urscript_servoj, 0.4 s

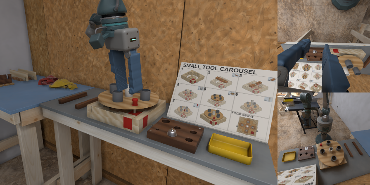R joints 34 8 105 5 57 -26, 454 -267 1064, 18 -3 -98, 19 98 1, 40. Torso joints 101. Camera 102 -562 1182, 79 55 -28, 58 -82 4
servoj([0.5995, 0.1455, 1.8384, 0.0918, 0.9910, -0.4480])
rq_move(142)
set_torso([0.101])

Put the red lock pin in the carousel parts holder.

servoj([0.4274, 0.2045, 1.8533, 0.1030, 0.7795, -0.1692])
